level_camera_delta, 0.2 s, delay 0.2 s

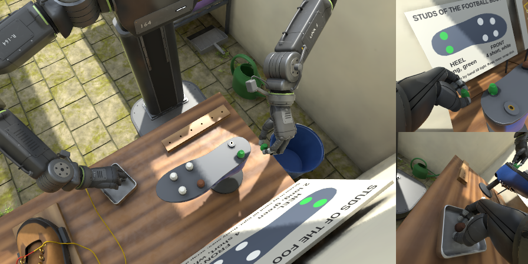R -294 845 250, 0 100 0, 96 0 28, 24, tips 12 21 104, 20 58 105, 6 58 105, -8 34 55, -18 33 50. L 148 666 282, -36 89 -28, -44 10 89, 12, tips 14 -27 104, 20 -51 105, 5 -51 105, -9 -36 47, -18 -36 42. Base. Camera 864, -3 90 44, 100 4 0

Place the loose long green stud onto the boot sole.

R500500500500500500501t500501500i500499500m500499500r500500500l500500500 L432470516502462500488t501483494i499508497m499507497r500500500l500500500 B500500500
